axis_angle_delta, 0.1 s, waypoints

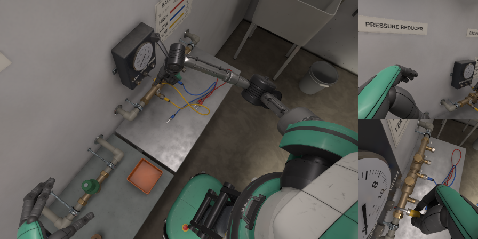R 568 -260 287, 37 46 -81, -7 -86 -51, 0, tips 14 35 125, 17 55 126, 7 45 62, -11 43 56, -22 42 51. L 458 224 488, 21 -73 -65, -91 9 -40, 96, tips 15 12 123, 21 -106 124, 4 -106 125, -13 -107 122, -28 -104 102. Base. Camera 273 119 990, 17 -37 -91, -83 -55 7

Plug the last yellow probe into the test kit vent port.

right position: 0.3 -0.1 -0.2; rotation: 0.89 -0.46 0.07 0.5; gripper: 0.0; thumb: 0.2 1.1 -0.3; index: 0.2 -1.1 -0.4; middle: 0.0 0.0 0.0; ring: 0.1 -0.1 0.0; little: 0.1 -0.1 0.1
left position: -0.1 0.0 0.0
base: 0.0 0.0 0.0
